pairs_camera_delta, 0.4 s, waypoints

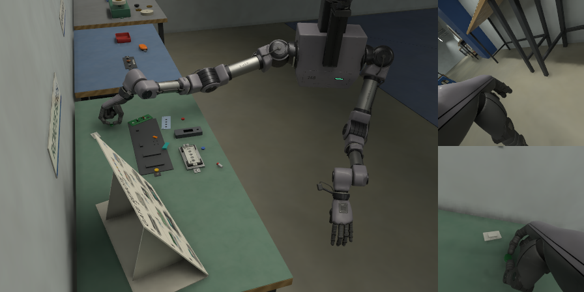R -454 -88 1634, -6 95 30, -99 -9 7, 3, tips 15 32 108, 22 56 110, 5 44 68, -11 40 60, -27 38 55. L 456 341 1545, 0 82 57, 9 -56 82, 96, tips 15 12 123, 26 -105 124, 5 -106 125, -16 -106 122, -40 -102 103. Base. Camera 1673, 0 -82 -57

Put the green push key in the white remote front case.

R: position x=+0 y=-8 z=-5 rotation rx=+0.0 ry=+0.4 rz=-0.5 grip=-3 thumb thumb_x=+1 thumb_y=+4 thumb_z=-2 index index_x=+0 index_y=-3 index_z=-3 middle middle_x=+0 middle_y=+1 middle_z=-3 ring ring_x=+0 ring_y=+2 ring_z=-2 little little_x=+0 little_y=+2 little_z=-2 | L: position x=+0 y=+0 z=+0 | base forward=+0 left=+0 turn_left=+0.0
